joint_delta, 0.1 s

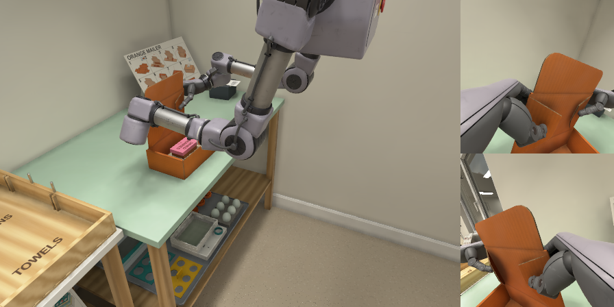R joints 12 4 86 67 -59 -12, 550 -89 916, -2 83 -56, 96 17 22, 4, tips 14 31 124, 21 52 124, 5 48 126, -11 47 121, -28 48 110. L joints 12 -1 86 62 -60 -11, 548 56 915, -3 -83 -56, -96 18 -21, 25, tips 15 -28 123, 22 -67 125, 5 -70 125, -12 -66 122, -32 -67 110. Torso joints 624. Base. Camera -143 859 1430, 38 -76 -53, -90 -44 -1

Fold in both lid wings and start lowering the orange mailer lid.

R493503506501503503496t498516495i500494497m500490495r500500500l500500500 L497499503499502499481t501492499i500503500m500503500r500501500l500501500 B500500500
